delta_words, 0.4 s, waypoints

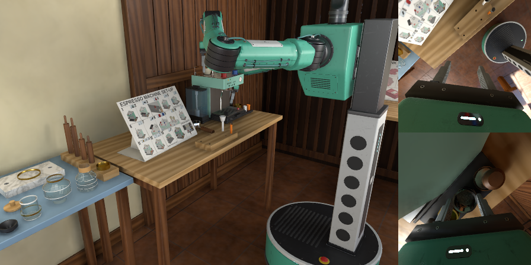R 200 559 2110, -21 98 -6, -25 1 97, 56. L 54 223 1383, -1 100 1, 100 1 1, 64. Base. Camera 628, -1 35 94, 100 2 0

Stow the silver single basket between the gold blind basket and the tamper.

R left 2 up 1 away 1 tipaway 0 close 10 L right 1 away 1 B499500500
